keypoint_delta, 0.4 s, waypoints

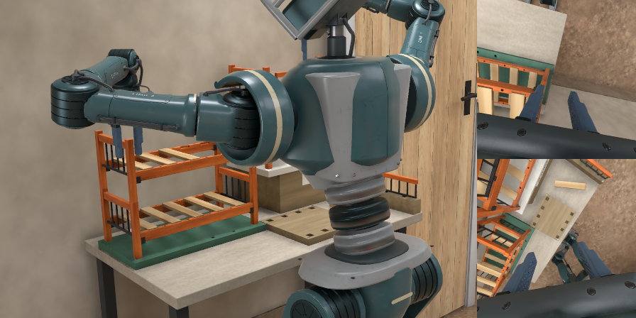R 220 132 1760, 0 100 -1, 99 0 -15, 68. L -272 313 1447, -1 100 0, -79 -1 -61, 40. Base. Camera 1406, -1 23 97, 100 4 0

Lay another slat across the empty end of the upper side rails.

R521545535528501514470501485 L483512485500501499501501499
